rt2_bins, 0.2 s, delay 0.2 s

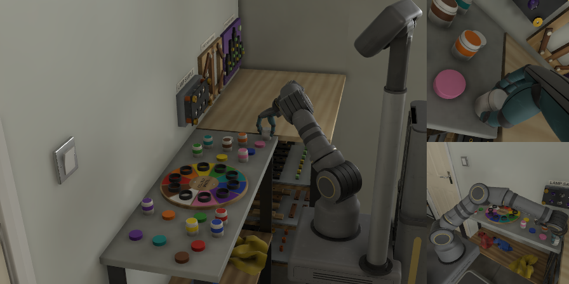R 363 -477 28, 0 -1 -100, 93 -38 0, 31, tips 13 17 105, 18 61 106, 3 60 106. Base. Camera -4 1459 952, 26 -86 -44, -96 -27 -4

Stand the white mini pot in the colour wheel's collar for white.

0 132 138 147 129 129 132 214 129 136 122 128 121 124 128 123 126 128 128 128
